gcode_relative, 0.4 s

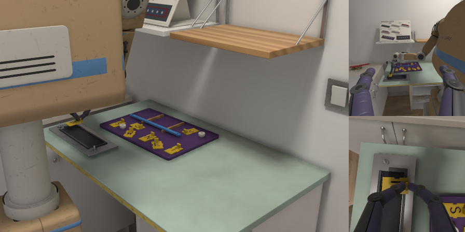R 524 -292 55, 36 8 -93, 21 -98 0, 1, tips 0 -9 146, 0 8 146. L 250 233 444, 12 -99 -7, -99 -12 2, 126, tips 0 75 146, 0 -74 147. Base. Camera -865 125 614, 80 -48 -37, -52 -85 -1

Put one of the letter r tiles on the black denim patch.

T1 G91 G1 X6.4 Y12.1 Z-7.0 A0.1 B0.1 C-1.6 S0.3
